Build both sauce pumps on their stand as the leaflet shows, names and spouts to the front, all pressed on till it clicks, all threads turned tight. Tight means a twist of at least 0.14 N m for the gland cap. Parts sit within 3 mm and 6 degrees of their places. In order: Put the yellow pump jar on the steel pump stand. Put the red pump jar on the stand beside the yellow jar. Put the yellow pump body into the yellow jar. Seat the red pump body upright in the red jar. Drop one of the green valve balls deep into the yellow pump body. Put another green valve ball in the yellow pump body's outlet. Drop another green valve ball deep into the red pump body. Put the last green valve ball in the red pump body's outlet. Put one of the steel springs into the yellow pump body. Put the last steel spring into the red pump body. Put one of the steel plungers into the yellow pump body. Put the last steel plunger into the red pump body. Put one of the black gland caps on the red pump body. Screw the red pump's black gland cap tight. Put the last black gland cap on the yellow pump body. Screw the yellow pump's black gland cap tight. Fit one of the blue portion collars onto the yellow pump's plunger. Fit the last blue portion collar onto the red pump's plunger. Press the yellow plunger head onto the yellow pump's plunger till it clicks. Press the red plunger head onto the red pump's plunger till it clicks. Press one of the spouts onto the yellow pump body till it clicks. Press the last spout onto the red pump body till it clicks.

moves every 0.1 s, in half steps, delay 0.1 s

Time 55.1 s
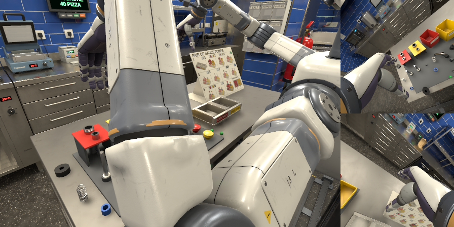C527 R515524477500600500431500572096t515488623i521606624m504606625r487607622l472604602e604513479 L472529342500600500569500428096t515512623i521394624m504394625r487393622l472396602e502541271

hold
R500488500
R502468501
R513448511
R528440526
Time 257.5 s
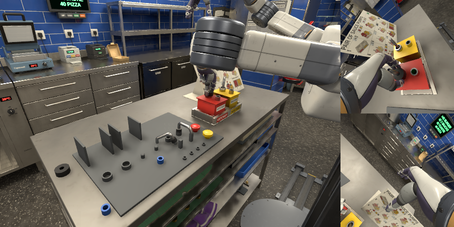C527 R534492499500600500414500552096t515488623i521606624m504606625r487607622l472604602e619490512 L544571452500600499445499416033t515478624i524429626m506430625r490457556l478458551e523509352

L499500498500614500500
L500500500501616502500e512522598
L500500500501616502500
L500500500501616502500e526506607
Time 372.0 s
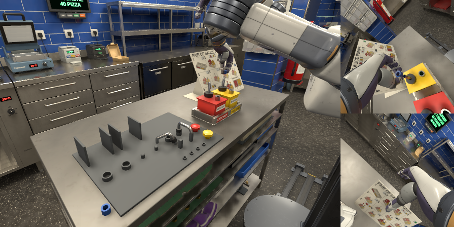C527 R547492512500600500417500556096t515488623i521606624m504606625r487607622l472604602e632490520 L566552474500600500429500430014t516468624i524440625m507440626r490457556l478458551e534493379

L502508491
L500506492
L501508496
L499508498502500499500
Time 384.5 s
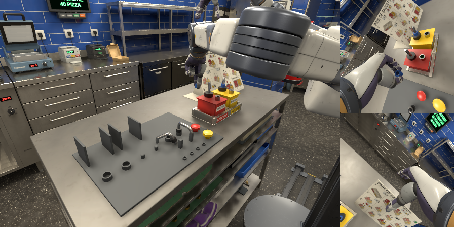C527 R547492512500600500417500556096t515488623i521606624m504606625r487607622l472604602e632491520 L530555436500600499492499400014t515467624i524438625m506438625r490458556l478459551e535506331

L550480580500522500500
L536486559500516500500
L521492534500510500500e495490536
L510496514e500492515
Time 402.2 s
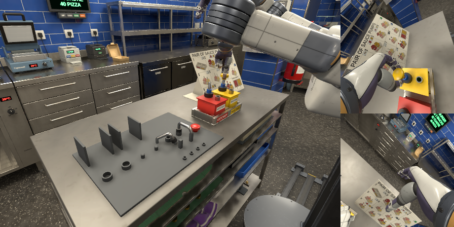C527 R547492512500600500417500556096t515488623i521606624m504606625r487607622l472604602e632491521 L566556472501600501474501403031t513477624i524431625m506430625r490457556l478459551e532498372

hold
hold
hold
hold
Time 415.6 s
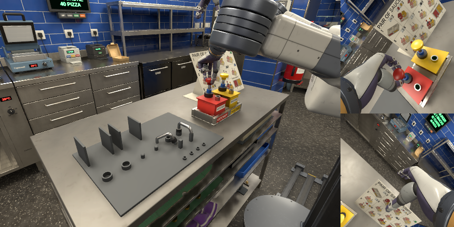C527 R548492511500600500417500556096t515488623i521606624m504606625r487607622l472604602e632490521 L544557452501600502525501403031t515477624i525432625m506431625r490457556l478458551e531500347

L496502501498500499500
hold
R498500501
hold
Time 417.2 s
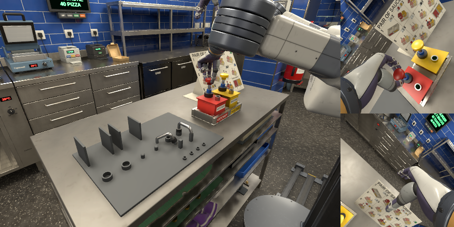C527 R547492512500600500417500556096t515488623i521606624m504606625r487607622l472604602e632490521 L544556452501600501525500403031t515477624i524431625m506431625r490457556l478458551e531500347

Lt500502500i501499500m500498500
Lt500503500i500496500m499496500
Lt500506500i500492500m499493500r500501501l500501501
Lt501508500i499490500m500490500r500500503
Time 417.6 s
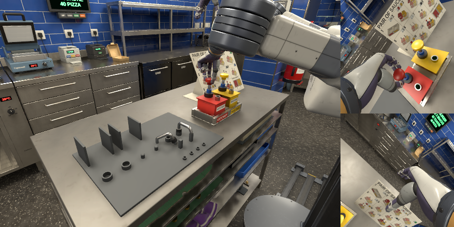C527 R547492512500600500417500556096t515488623i521606624m504606625r487607622l472604602e632490521 L544556452501600501525500403036t514480624i525429625m506429625r490457556l478458551e531500347

Lt501505500i499494500m501494500r500501505l501502505
Lr500503505l501501504
Lr500502506l501501506
hold
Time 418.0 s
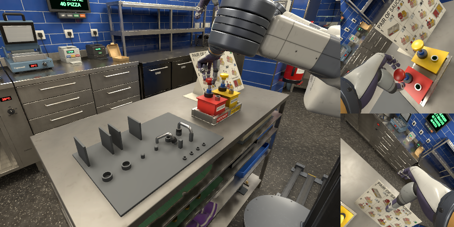C527 R547492512500600500417500556096t515488623i521606624m504606625r487607622l472604602e632490521 L544556452501600501525500403051t515486624i524421625m506420625r490458561l478460555e531500347

Lt500499500r500500502l501501503
Lr500500502l500500502
Ll500500501
hold
L500484500
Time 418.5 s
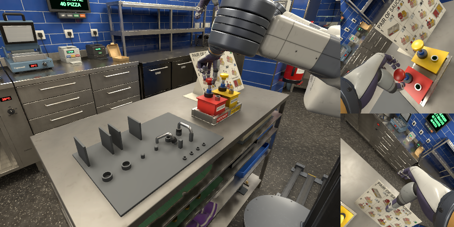C527 R547492512500600500417500556096t515488623i521606624m504606625r487607622l472604602e632490521 L544556452501600501525500403050t515486624i524421625m506420625r490459566l478461559e531500347

L499464498498498499500
L494450491498492499500
L487454483500484500500t500497500i500504500m500504500
L473474470500470500500t500495500i500505500m500505500
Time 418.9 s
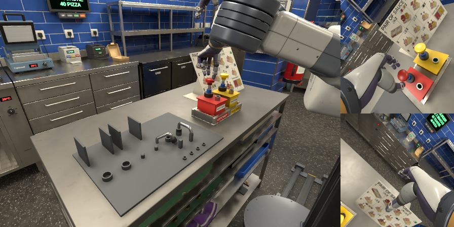C527 R547492512500600500417500556096t515488623i521606624m504606625r487607622l472604602e632490521 L543549451502600500529499404050t515486624i524421625m506420625r490459566l478461559e532498347

L461502456500458500500i500505500m500505500
L450524445498446501500t500496500i500505500m500505500e511498462
L442534437498438501500t500497500
L436538432498432501500t500497500
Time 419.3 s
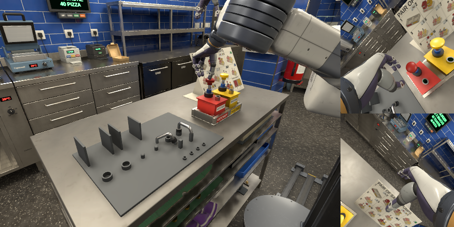C527 R547492512500600500417500556096t515488623i521606624m504606625r487607622l472604602e632491521 L535550442502600500557499418038t515481624i524427625m506427625r490459566l478461559e534497340

L438540430500430500500t500494499i499503499m500503499r500500499
L435540428500430500500t499499500i499500500m500501500r500501500
L436538430498430501500t500494499i499503499m500504499r500500499e504510482
L436538430498430501500t500501501i500499501m500499501r500500501e502510491
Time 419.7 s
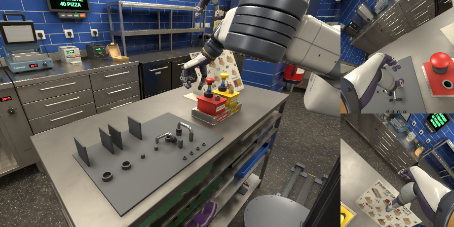C527 R547492512500600500417500556096t515488623i521606624m504606625r487607622l472604602e632491521 L522558428502600501588499453032t515477624i523430625m506430625r490460566l478461559e535500333

L436538432498430501500e500510492
L439540434498432501500e497514497
L442540437498436501500m500499500e496512501
L453554448498450501500
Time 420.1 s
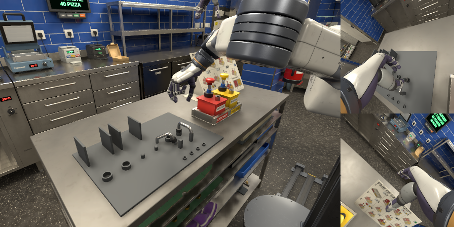C527 R547492512500600500417500556096t515488623i521606624m504606625r487607622l472604602e632491521 L509565414501600501600499500033t515477624i523429626m506429626r490460566l478461559e536503331

L467568463498464501500
L482572480498478501500
L492560492
L498538499
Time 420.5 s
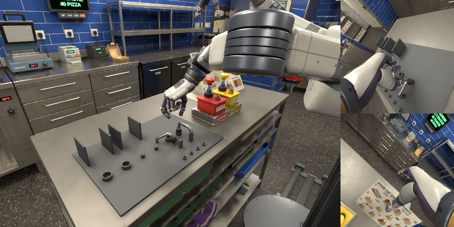C527 R547492512500600500417500556096t515488623i521606624m504606625r487607622l472604602e632491521 L503578407501600500597499523034t515477624i523429626m506429626r490460566l478461559e534508332

hold
hold
hold
hold
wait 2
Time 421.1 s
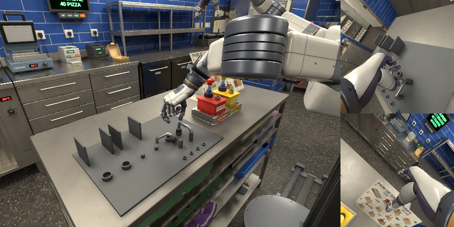C527 R547492512500600500417500556096t515488623i521606624m504606625r487607622l472604602e632491521 L503581407501600500597499523034t515477624i523429626m506429626r490460566l478461559e533510333

hold
L518502504
L533508508
L529528509501498502500e493502514
L516548504
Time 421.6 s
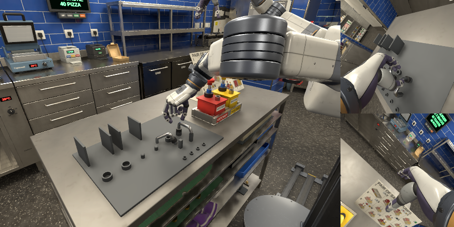C527 R547492512500600500417500556096t515488623i521606624m504606625r487607622l472604602e632491521 L506582408501600500597499523034t515477624i523429626m506429626r490460566l478461559e533510333

L502558501
L500552500
L500532500
hold
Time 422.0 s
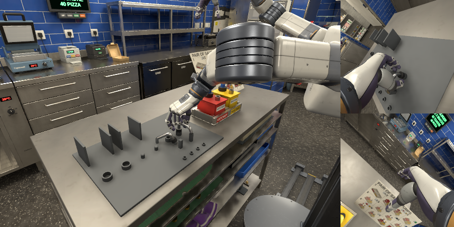C527 R547492512500600500417500556096t515488623i521606624m504606625r487607622l472604602e632491521 L508592408500600500597500524034t515477624i523429626m506429626r490460566l478461559e531513337

L500500500
Lt500495500i500506500m500506500
hold
Lt500495500i500506500m500506500
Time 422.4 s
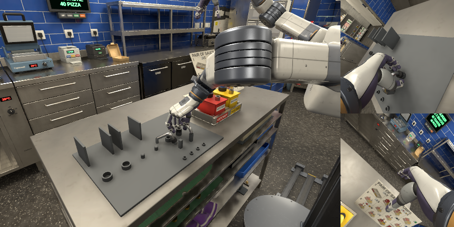C527 R547492512500600500417500556096t515488623i521606624m504606625r487607622l472604602e632491521 L508593408500600500597500524031t515476624i523430626m506430626r490460566l478461559e531514337

Lt500495500i500506500m500506500
Lt500496500i500506500m500506500
Lt500496500i500507500m500506500
Lt500499499i500503499m500501499
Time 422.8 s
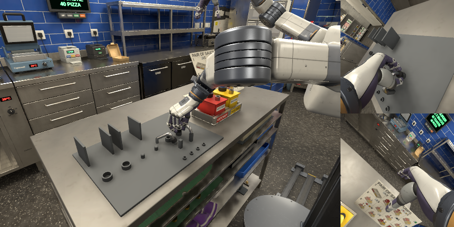C527 R547492512500600500417500556096t515488623i521606624m504606625r487607622l472604602e632491521 L508593408500600500597500524018t515471625i524437626m506438626r490460566l478461559e531514337

Lt501488496i499507497m500505497r500500499l501500499
Lt502477492i498511495m499510495r500500497l501500497
Lt503469488i497515494m499513494
Lr500500497
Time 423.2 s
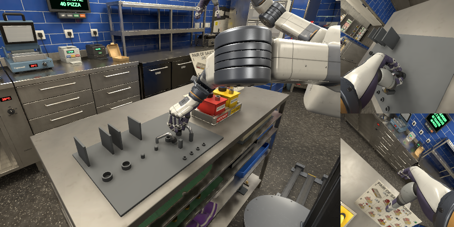C527 R547492512500600500417500556096t515488623i521606624m504606625r487607622l472604602e632491521 L508593408500600500597500524015t515469624i524439625m506440625r490460564l479461558e531514337

Lr500500497l501500498
Li498516494l501500498
Lt504472489r500500497l500500498
Lr500500497l500500498
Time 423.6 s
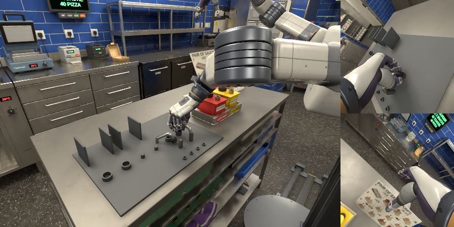C527 R547492512500600500417500556096t515488623i521606624m504606625r487607622l472604602e632491521 L508593408500600500597500524014t515469624i524439625m505440625r490460561l479461555e531514337

hold
L500486500r500499497l500499498
L500460500
L505426505e509464494
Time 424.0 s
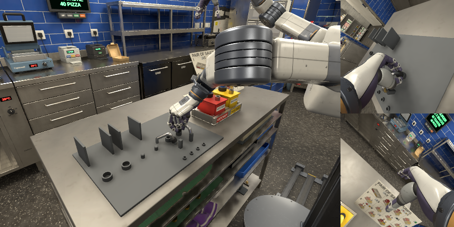C527 R547492512500600500417500556096t515488623i521606624m504606625r487607622l472604602e632491521 L508592408500600500597500524013t515468624i525440625m505440625r490460558l479460553e531514337

L518396514r500499499l500499499
L539384531500502500500
L563390549
L582408567498502499500r499499499l500499499e496442569
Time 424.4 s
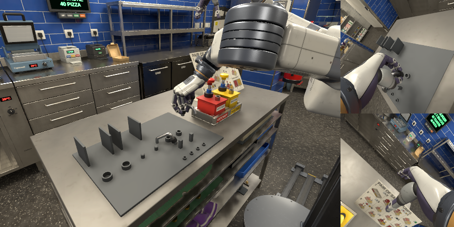C527 R547492512500600500417500556096t515488623i521606624m504606625r487607622l472604602e632491521 L513571412500600501597500524013t515468624i525440625m505440625r490459557l478459551e533506336

L593424579498502499500e498438592
L601434583e503440605
L605436584500502500500e510442609
L605436584e529422610
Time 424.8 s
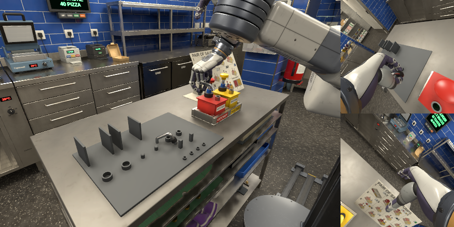C527 R547492512500600500417500556096t515488623i521606624m504606625r487607622l472604602e632491520 L532556428500600500597500522013t515468624i525440625m505440625r490458556l478458551e533494352

L603438582499502498500e554402608
L605440584499502498500e564410607
L605446584e571426603
L600468581500502500500t505472488i496517493r500499500e572442601
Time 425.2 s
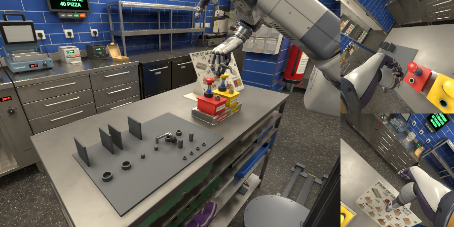C527 R547492512500600500417500556096t515488623i521606624m504606625r487607622l472604602e632490521 L556542446500600500598500521013t515468624i525440625m505440625r490458556l478458551e545474380

L592500575e564468599
L576544560502502499500e541502593
L551584542501502498500e519530580
L527596524
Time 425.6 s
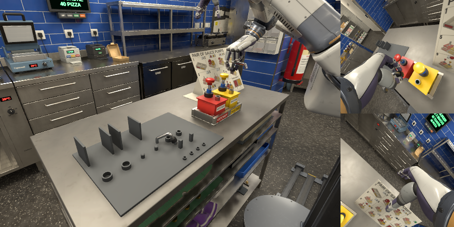C527 R547492512500600500417500556096t515488623i521606624m504606625r487607622l472604602e632490521 L572549459500600500598500520013t515468624i524439625m505441625r490457556l478458551e555472399

L511584510e491546544
L502552501e485538523
Le488522507
L499504498
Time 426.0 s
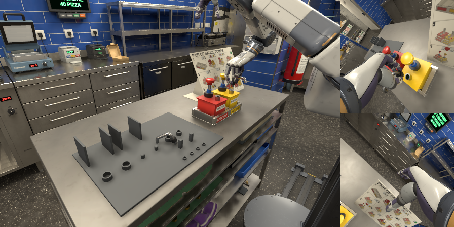C527 R547492512500600500417500556096t515488623i521606624m504606625r487607622l472604602e632490521 L573561460500600500598500520013t515468624i524439625m505441625r490457556l478458551e554478405

hold
hold
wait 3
L501500502
L502504506
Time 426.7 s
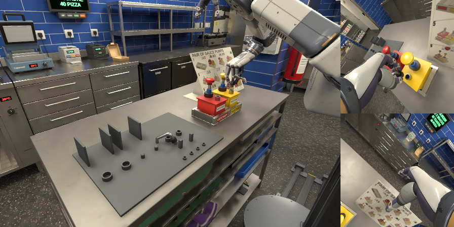C527 R547492512500600500417500556096t515488623i521606624m504606625r487607622l472604602e632490521 L573561460500600500598499520013t515468624i524439625m505441625r490457556l478458551e553479405

L503508510
L505508509498498501500
L505506509
L504506507
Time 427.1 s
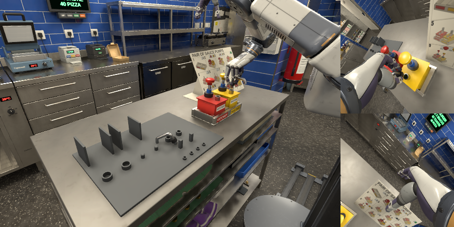C527 R547492512500600500417500556096t515488623i521606624m504606625r487607622l472604602e632490521 L573562461500600500598500520013t515468624i524439625m505441625r490457556l478458551e554480406

L502508506500498500500
L501510504
L501510502
L500508500
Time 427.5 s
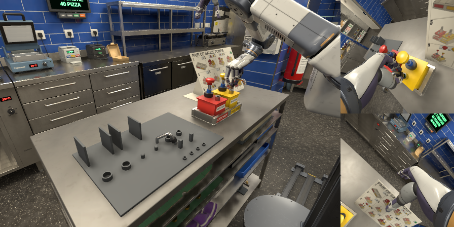C527 R547492512500600500417500556096t515488623i521606624m504606625r487607622l472604602e632490521 L574564463500600499598500521013t515468624i524439625m505441625r490457556l478458551e555481408

L500506500
L500506500
L500506500
L500506500
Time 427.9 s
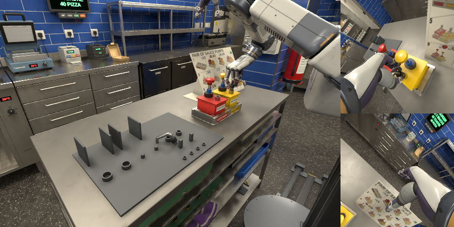C527 R547492512500600500417500556096t515488623i521606624m504606625r487607622l472604602e632490521 L574565463500600499598500521013t515468624i524439625m505441625r490457556l478458551e554482409

L500506500
L500506500
L500508500
L500510500e493514504
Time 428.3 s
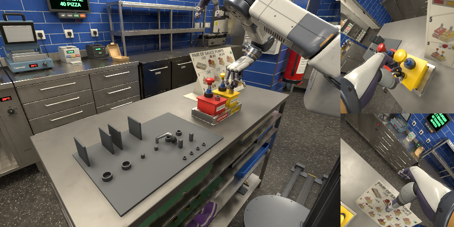C527 R547492512500600500417500556096t515488623i521606624m504606625r487607622l472604602e632490521 L574567463500600499598500521013t515468624i524439625m505441625r490457556l478458551e554483410

L500508500e490516503
L500506500
hold
hold
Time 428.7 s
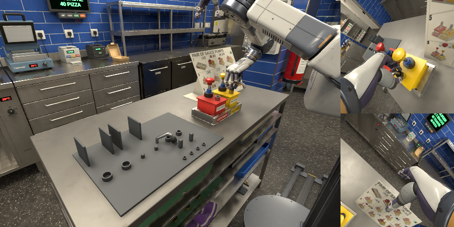C527 R547492512500600500417500556096t515488623i521606624m504606625r487607622l472604602e632490521 L574568463500600499598500521013t515468624i524439625m505441625r490457556l478458551e553485410

hold
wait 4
L500500500500496500500
L500500500500494500500i496519493m500511495
hold
